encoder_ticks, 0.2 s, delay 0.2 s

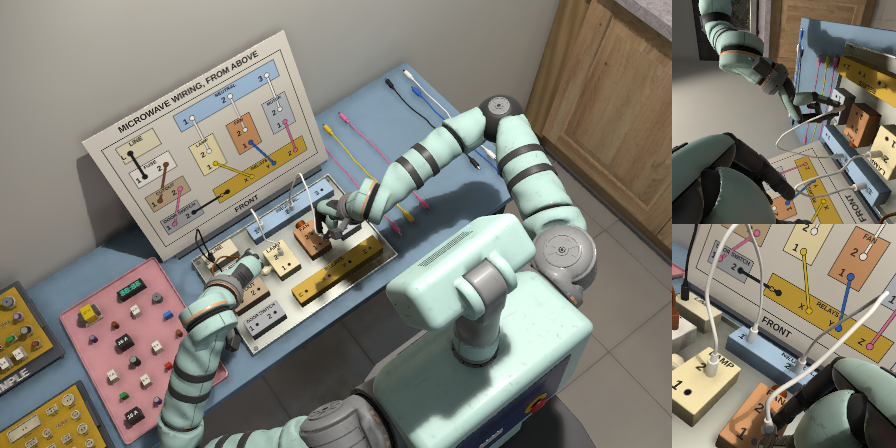R joints 91 46 -83 117 72 -76 129, 467 7 84, -9 33 -94, 100 3 -9, 1, tips 12 29 105, 13 48 106, 5 38 54. L joints 36 56 6 136 105 -95 -9, 439 203 232, 67 0 -74, -10 99 -9, 11, tips 13 -23 104, 13 -56 105, 6 -36 63. Torso joints 234. Base. Camera -102 289 1289, 42 -23 -88, -58 -81 -6
3087,2574,1101,3379,2871,1188,3511,1,12,29,105,13,48,106,5,38,54,2459,2686,2111,3597,3244,972,1946,11,13,-23,104,13,-56,105,6,-36,63,234,0,0,2048

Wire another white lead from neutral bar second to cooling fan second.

2972,2625,1170,3341,2757,1409,3423,0,14,44,100,16,34,100,5,38,54,2459,2687,2110,3597,3243,971,1947,11,13,-23,104,13,-55,105,6,-36,63,234,0,0,2048
